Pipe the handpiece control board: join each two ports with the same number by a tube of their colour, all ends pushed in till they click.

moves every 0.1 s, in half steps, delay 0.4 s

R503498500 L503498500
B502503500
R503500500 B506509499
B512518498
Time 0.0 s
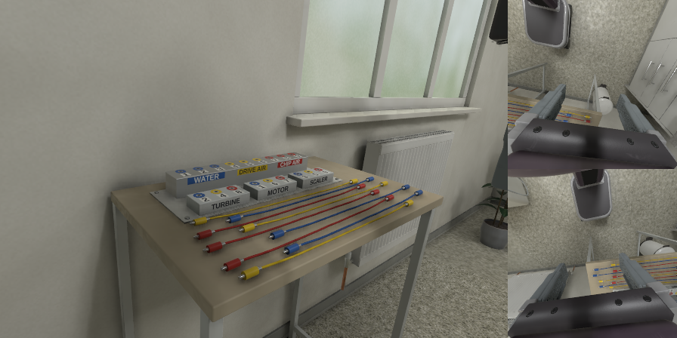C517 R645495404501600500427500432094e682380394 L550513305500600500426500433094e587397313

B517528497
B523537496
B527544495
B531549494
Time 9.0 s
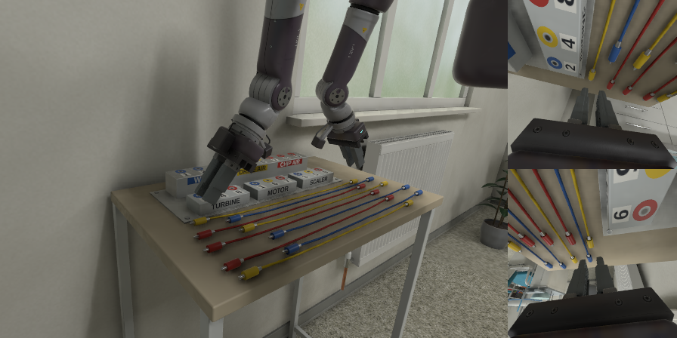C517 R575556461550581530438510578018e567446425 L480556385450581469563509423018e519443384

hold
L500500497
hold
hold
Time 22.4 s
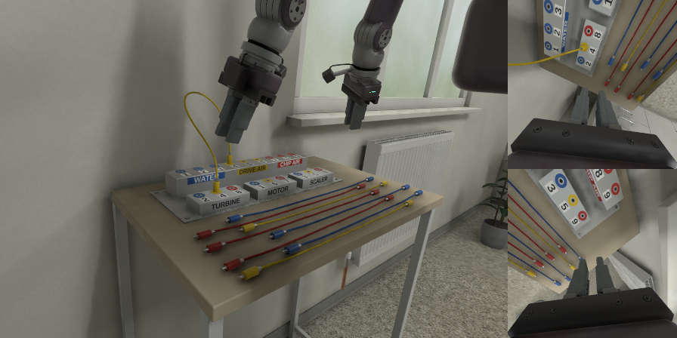C517 R570530461509593535468469590017e583411420 L490528390465594498570524433018e522409367

R535552508500486462500 L509554502470504515500
R522556505501484464500 L506558499471502513500
R512560502501484467500 L504562498477500512500
R506562499500482469500 L503566500481498511500
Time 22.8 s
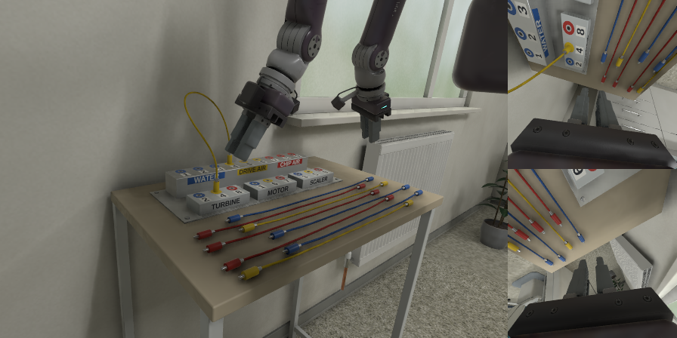C517 R584539465532588536457480588017e581421427 L494537392455587479562513423018e528420379

R501554498501484473500 L501558498485496509500
R498540499502488481500 L501544496489496507500
R498522499500492490500 L501526496495498503500
R500508497 L501508498499500502500
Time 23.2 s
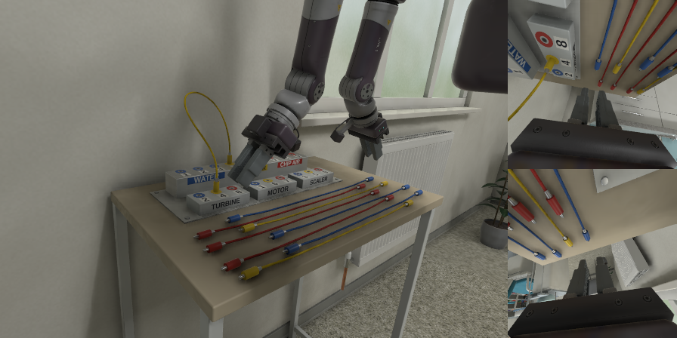C517 R589552467549578540443493582017e575438429 L495550392447576462561503421018e533440388

hold
hold
hold
hold
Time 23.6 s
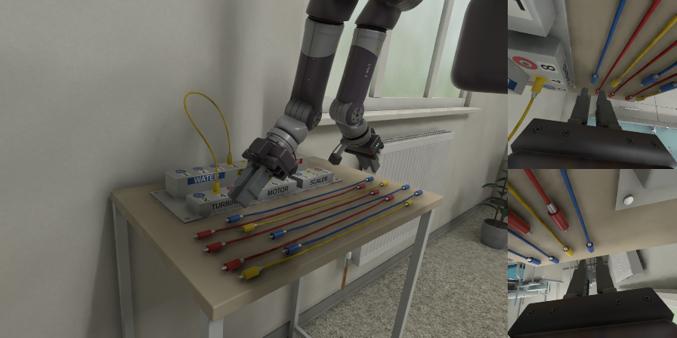C517 R589559467555571544437501577017e571451427 L495559392445571455563500423018e535455390

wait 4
L500500497
L497500497
hold
hold
hold
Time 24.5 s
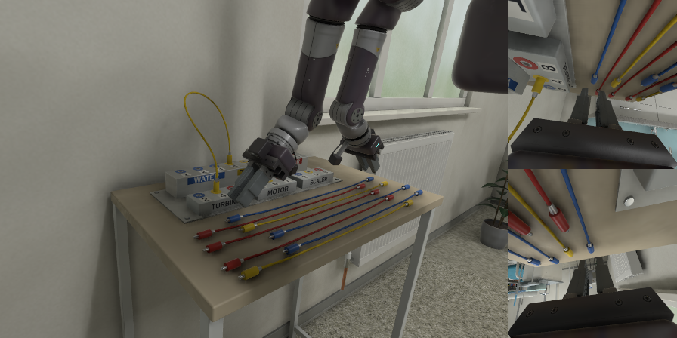C517 R588559467554571544436500577017e571452427 L495559392445571455563500423018e535455390

R501508498501502498500 L501508498
R500518497 L501518498
R497528497500504500500 L501528498500502500500
R497532497 L500532497
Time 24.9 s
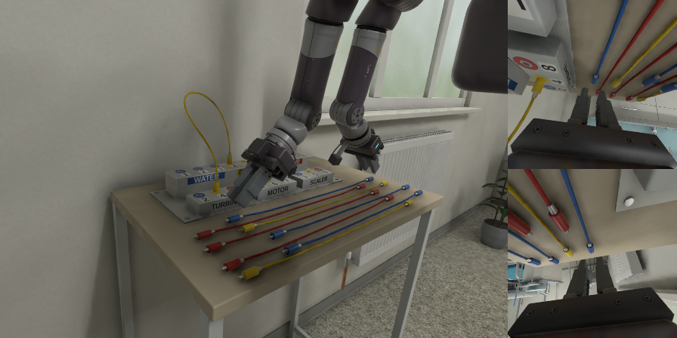C517 R588559467554571544436500577017e571452427 L494559392445571455563500423018e534456390

R500524497 L500526497
R501514498502500501500 L501514498
L501504498
hold
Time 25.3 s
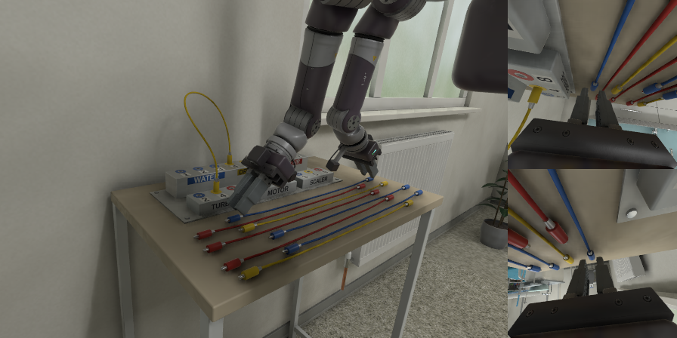C517 R588564467556571543438501579017e571456427 L495564392445571455563500422018e535459389

hold
R500500497500500500483 L501500498500500500482
hold
R500500500
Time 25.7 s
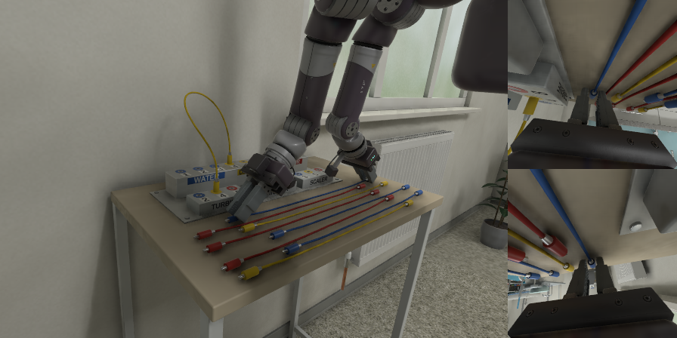C517 R588567467556571544438500579017e571460427 L495567392445571456563500422018e535464389

hold
hold
hold
R503482500501504506500 L500482497506498499500
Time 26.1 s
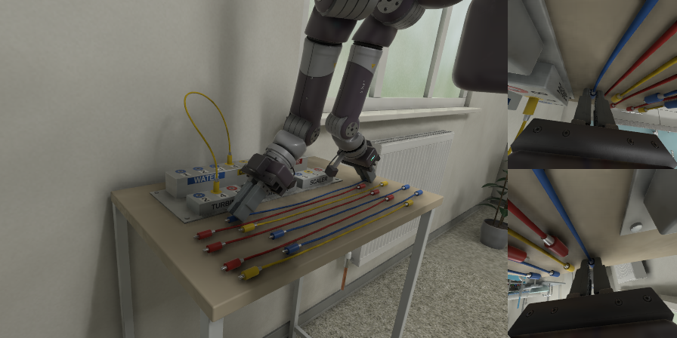C517 R588567467556571543439500579011e571460427 L495567392445570456563500422012e535464389

R503462500504510511500 L501462496510498498500
R503438497508516519500 L503436497515496497500
R504424495510522523500 L501420496518492497500
R505422494510526526500 L501420496522490495500
R504430495511526527500 L499430494523488493500
R501438496511526527500 L500438497525488495500
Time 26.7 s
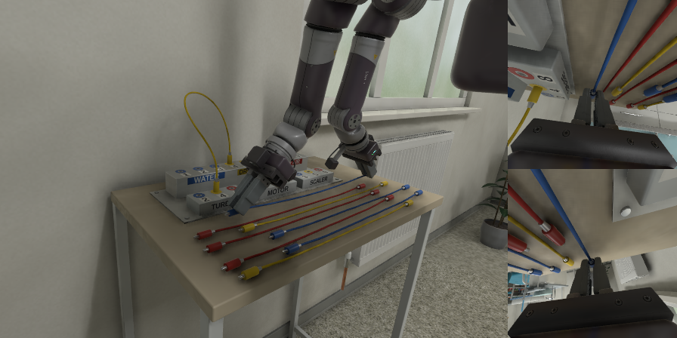C517 R588560467552574542444493582011e572451428 L495559392446574460564505423012e534453389

R499442494510526526500 L500442497526488493500
R498446493509526528500 L500446497526488493500
R493448489507526529500 L498448496528486491500
R482452481507522529500 L499450494529486490500
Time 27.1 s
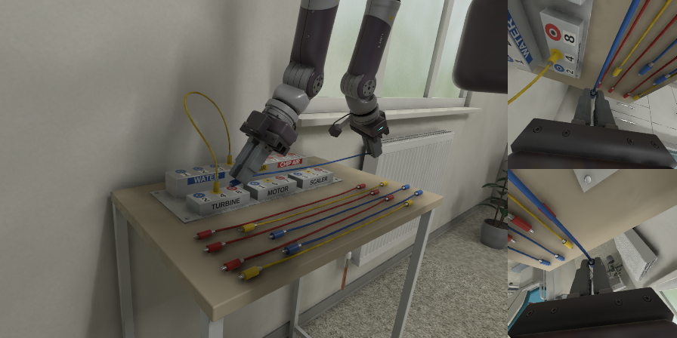C517 R588545466544581539464476590011e577432428 L495544392452583471570516430012e531432385

R470452473506518531500 L499452494530484488500
R454454465503514531500 L497458495531484487500
R439458458502510532500 L494460495531484487500
R424464454500504531500 L490464497529484487500
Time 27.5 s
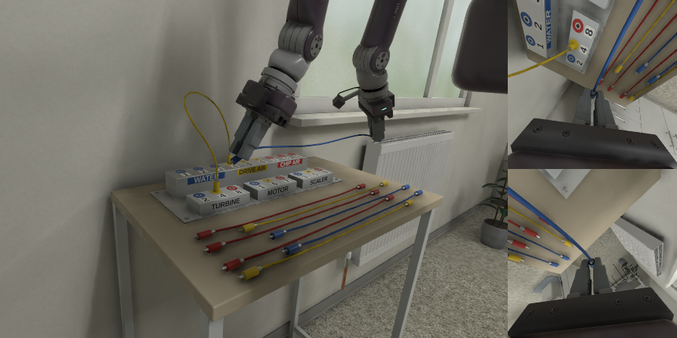C517 R587535464534586537484466593011e581421426 L495534391459589483576524440012e529420379

R413470455499500530500 L489470501529484487500
R404476456498498532500 L487478503527486486500
R399478459496496530500 L486480504524488486500
R397482463496494527500 L485484506523490488500
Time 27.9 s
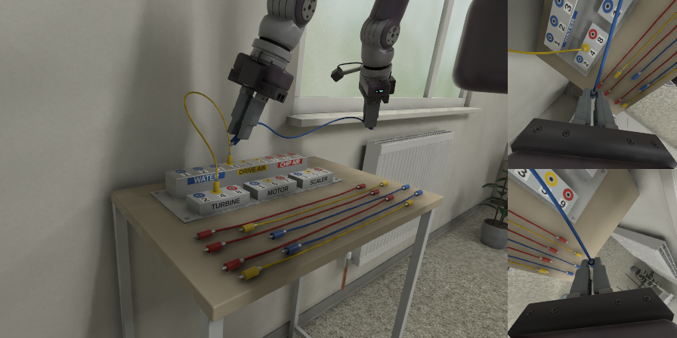C517 R574525455514592537503462593011e584407416 L493524391469595502586529457012e525406366

R394488463496492527500 L484488507522490489500
R394490463496490527500 L485492506520492488500
R393492467494490526500 L484494507519494489500
R391496469493492525500 L482498509519496489500
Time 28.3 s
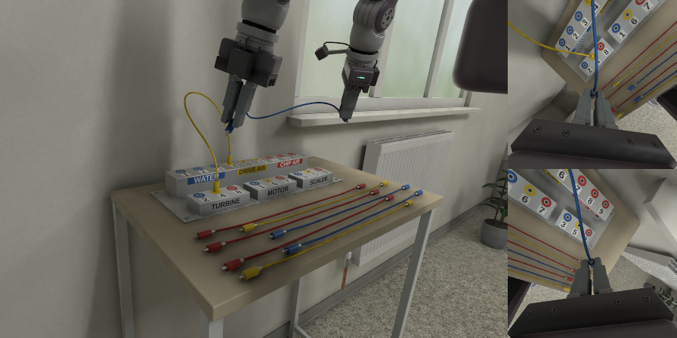C517 R555521448496593535509465593011e582404410 L490520392477596516592527470012e521402360

R390498470491492526500 L484500510519496489500
R389500472491490526500 L481502511519498489500
R391502473493490525500 L481506511517498488500
R391504476493490525500 L483510512519500487500
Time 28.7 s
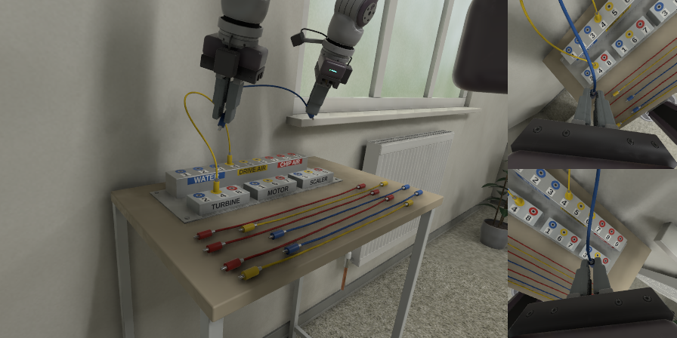C517 R532519440477592531509470595011e577405404 L486519394484594529595522479012e516401356

R391508476490490525500 L481512513520502488500
R390514480489490527500 L480518515520504488500
R390520483489490527500 L480526515521506486500
R397528491489490527500 L482536516524508486500
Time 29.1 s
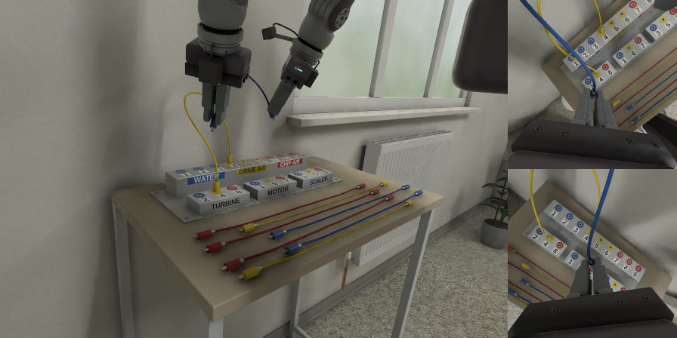C517 R506520433457588522508479597011e568414402 L482521397493590543597515483012e507405353

R406538499486492527500 L482546516525510485500
R427554505485494524500 L486564514524512483500
R448568510488494521500 L491578514523512485500
R473572511493496515500 L498582509516508490500
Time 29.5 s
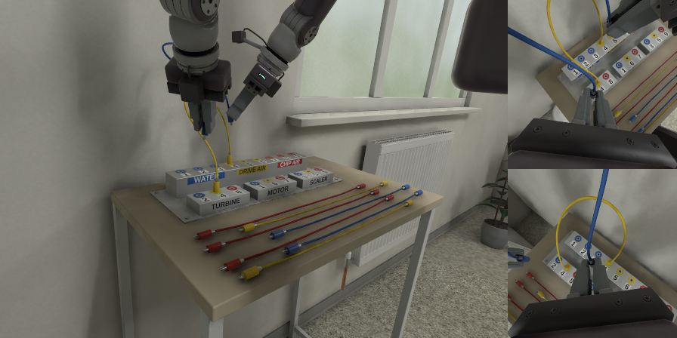C517 R485524429443581513505488599011e562423403 L477525400503584555598509481012e500412352

R491570508495500509500 L500576503
R500554503 L503558500503500500500
R504534501 L503538500
R506516499 L503518500
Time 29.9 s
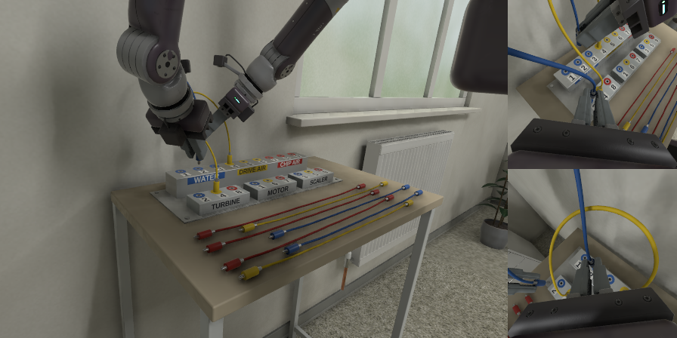C517 R471537430431572502501499600011e557443407 L474541403518572567596501473012e488432351

hold
hold
hold
hold
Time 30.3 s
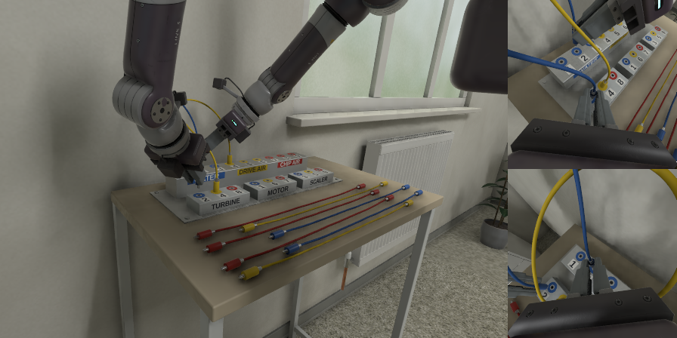C517 R470547431429571501502501600011e556457409 L474552403519570568596500473012e485447351

hold
hold
hold
hold
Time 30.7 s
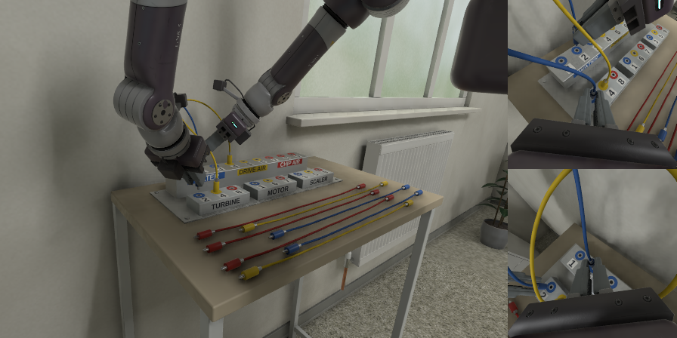C517 R470548431429571501502500600011e557458409 L474552403519571568596500473012e485447351

R506498499 L504496501
hold
L504498501
hold
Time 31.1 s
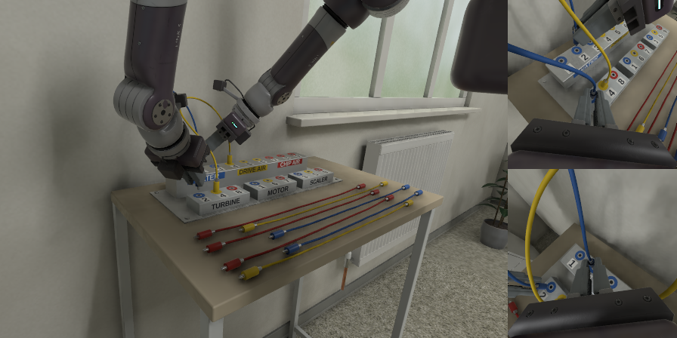C517 R470548431429571501502500600011e557458409 L474552403519571568596500473012e485447351

hold
hold
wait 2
R505506497 L504508498500500503500
R505516497497500500500 L504516498502500504500
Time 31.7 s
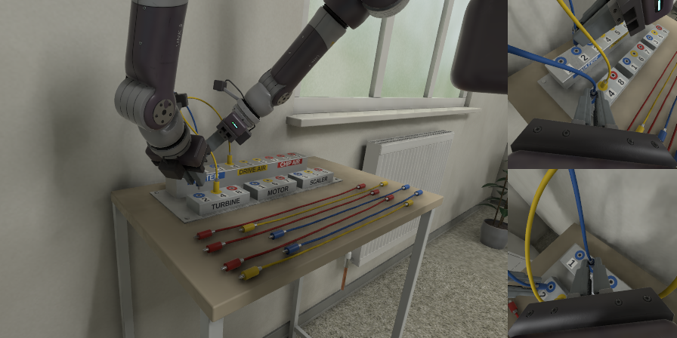C517 R470548431429571501502500600011e557458409 L474552403519571568596500473012e485447351

R504518498 L506518499502500504500
R504514501498500499500 L503512500
R507514498 L502506501
R511522496500500497500 L502504501
R517536495499500492500 L500504503
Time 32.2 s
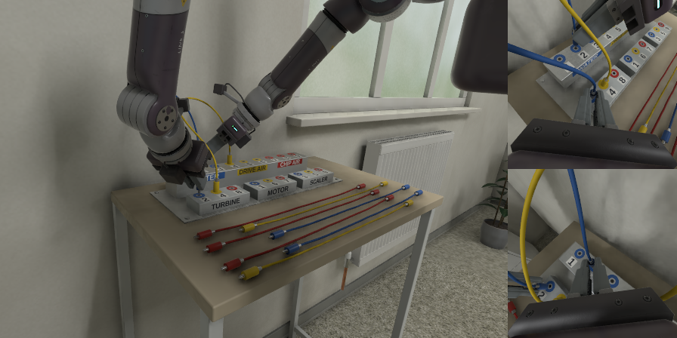C517 R470550431429571500502501600011e557460409 L474555403518570569596502473012e485449351

R521548494499500489500 L497506503
R522550492
R519538492 L499506504
R511520496498500493500 L502514501497500500500
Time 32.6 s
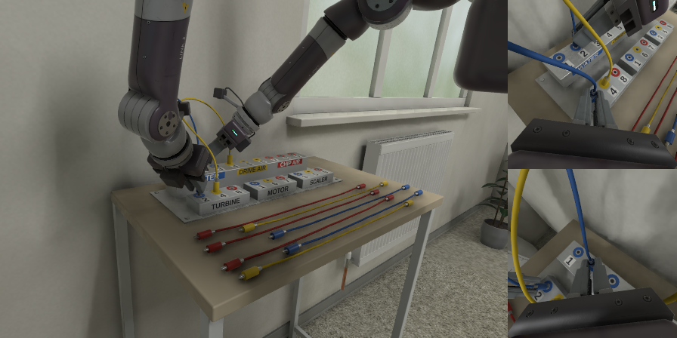C517 R470552431429571500502501600011e557464409 L474556403517570569596503473012e485451351

R504504498498500499500 L505522497494500501500
R500500500 L508528496492500501500
L509536495489500501500
R500502500500500500500 L509536495
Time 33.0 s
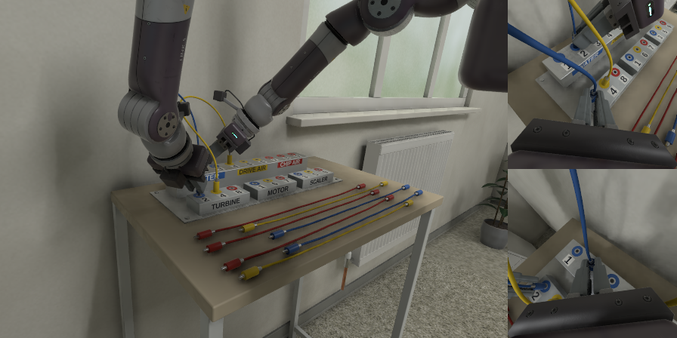C517 R470553431429571500501501600011e557467409 L474556403517570569596503473012e485452351

R500500500 L508530496
R501498498 L506514499496500499500
R504496498 L502500501498500499500
R504494498 L502498501500500500500
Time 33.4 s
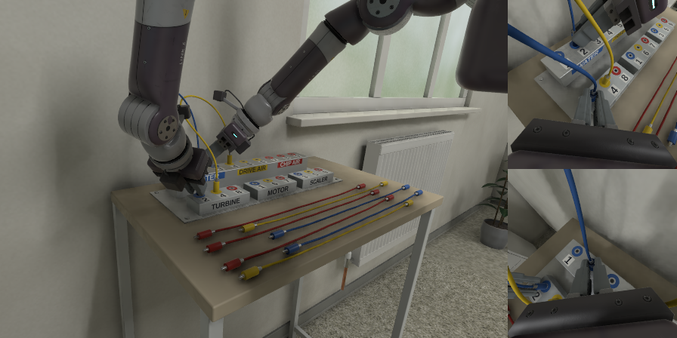C517 R470553431429571500501502600011e557466409 L474558403517570569596503472012e485453351

hold
hold
R504496498 L503496503494500501500
L502496501488500498500
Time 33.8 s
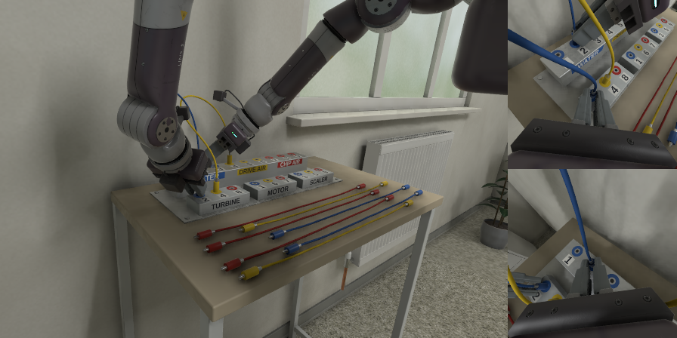C517 R470553431430571500501502600011e557465409 L474558403519570569596502472012e485453351

R503498500 L503500500491500498500
R501498498 L507506498496500499500
R500500500 L508516496494500501500
L509524495493500499500
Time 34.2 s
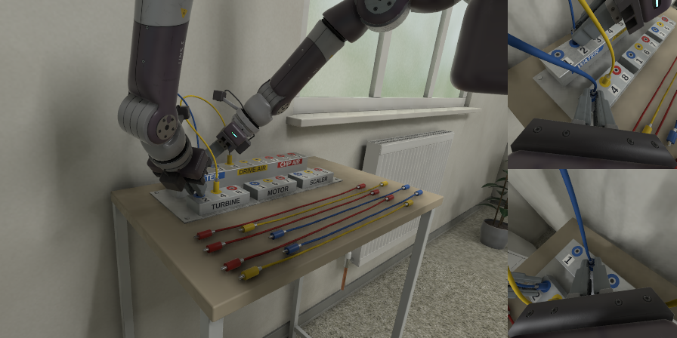C517 R470553431430571500501502600011e557465409 L474558403518572567596501472012e485452351

L509526495
L508524496
R501498498 L505512497496500499500
R504496498 L503500500500500500500
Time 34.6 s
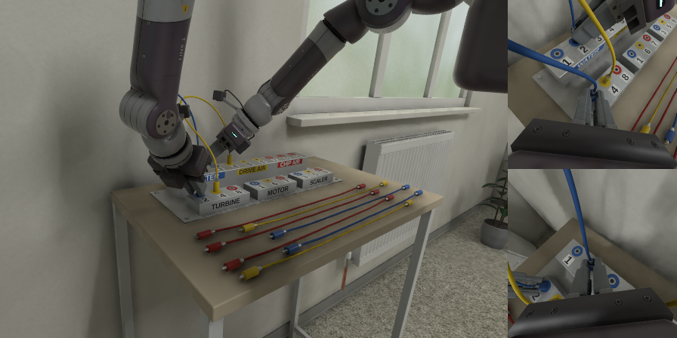C517 R470553431430571500501501600011e557465409 L474558403519574565596500472012e486451352

L503496500
hold
hold
R504496498500500500510
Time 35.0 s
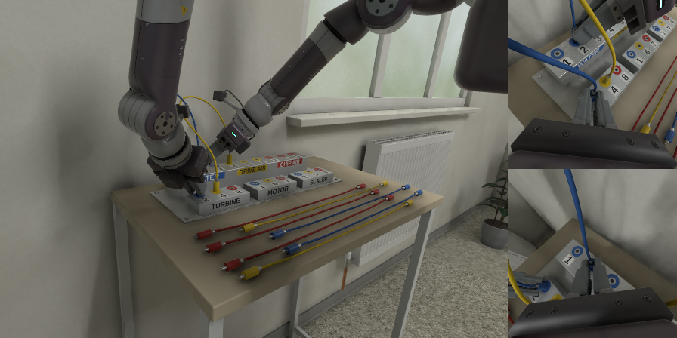C517 R470553431430571500501502600011e557466409 L474558403519573566596500472012e486452352

R504496498500500500507
hold
hold
hold
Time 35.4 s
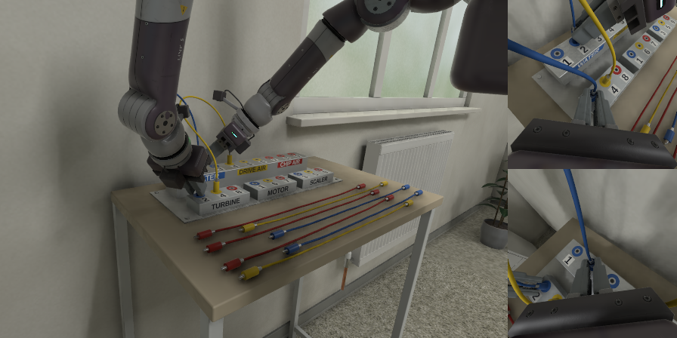C517 R470553431430571500501502600011e557465409 L474558403519573565596500472012e486451352

R507496498503500503500
R508496499
hold
hold
R504498498500500500482
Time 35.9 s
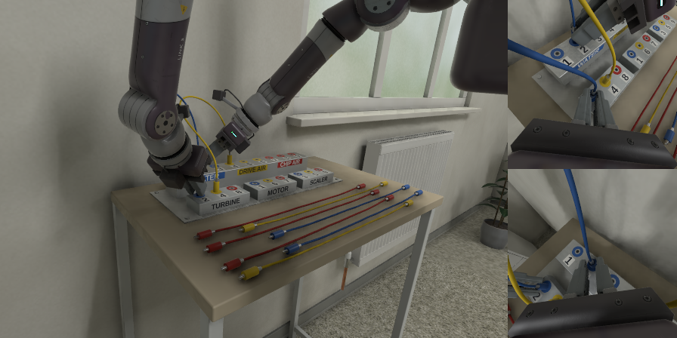C517 R470553431430571500501502600018e557464409 L474558403519573565596500472012e486451352

hold
hold
hold
hold
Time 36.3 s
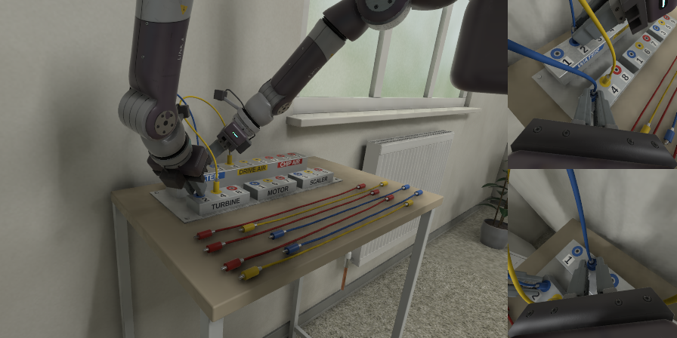C517 R470553431429571501501500600018e557464409 L474558403519573565596500472012e486451352

hold
hold
hold
hold
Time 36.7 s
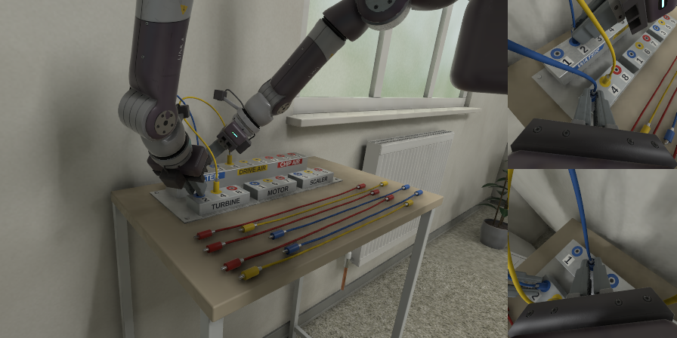C517 R470553431429571501501500600011e557464409 L474558403519573565596500472012e486451352

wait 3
R504496498503500497500
R505494497504500495500 L503498500
R508498496503500497500 L502498501
R511506496500500497500 L500500500
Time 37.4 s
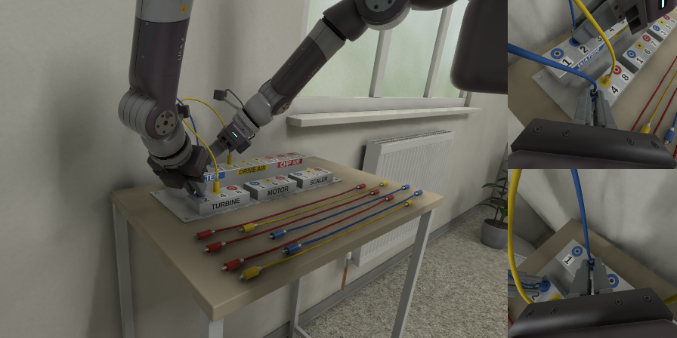C517 R470553431429571501501500600011e557464409 L474558403519573565596500472012e486451352

R518522494498500493500 L499502502
R522538492498500490500 L497502503
R522540492
R521538494499500492500
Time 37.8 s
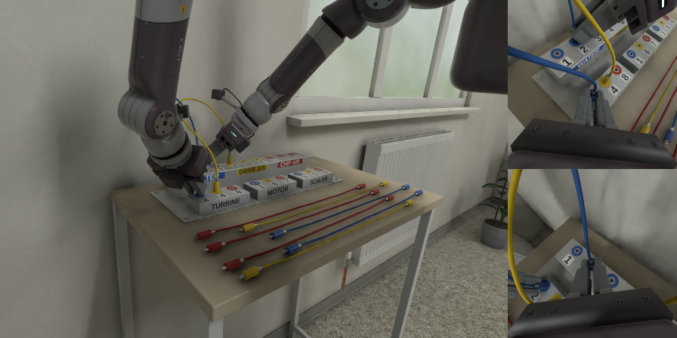C517 R470553431431572502502498600011e556463408 L474558403519573565596499472012e486451352

R514518496499500494500 L499500502
R505500497500500500500 L502498501
R504496498 L503498500
R504494498
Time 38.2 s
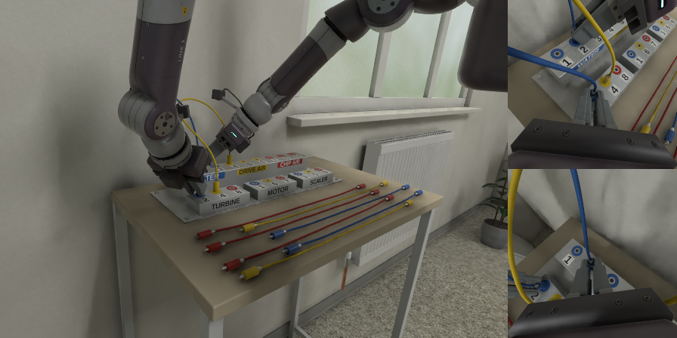C517 R470553431431572502501498600011e557465408 L474558403519573565596500472012e486452352

hold
hold
R504494498500500500510 L503498500502500501510
R503494500500500500507 L503498500502500501507
